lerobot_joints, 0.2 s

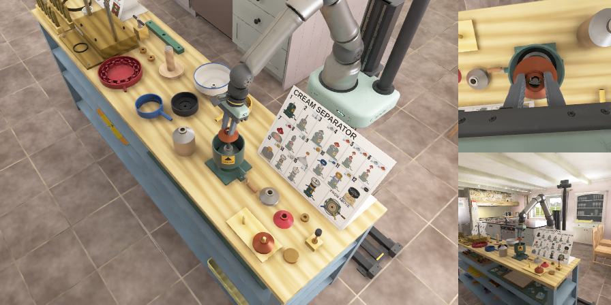R joints 2 28 -2 100 4 37 -5, 614 -29 1031, 25 0 -97, -1 -100 -1, 27. Torso joints 577. Base. Camera 1159 660 2049, -38 -47 -80, -78 62 0
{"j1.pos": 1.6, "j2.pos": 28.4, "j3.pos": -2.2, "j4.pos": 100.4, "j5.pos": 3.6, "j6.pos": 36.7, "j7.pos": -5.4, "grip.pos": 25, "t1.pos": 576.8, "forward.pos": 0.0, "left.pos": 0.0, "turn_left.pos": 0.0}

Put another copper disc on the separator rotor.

{"j1.pos": 1.9, "j2.pos": 30.5, "j3.pos": -2.0, "j4.pos": 101.5, "j5.pos": 3.9, "j6.pos": 33.4, "j7.pos": -5.7, "grip.pos": 0, "t1.pos": 576.8, "forward.pos": 0.1, "left.pos": -0.2, "turn_left.pos": 0.0}
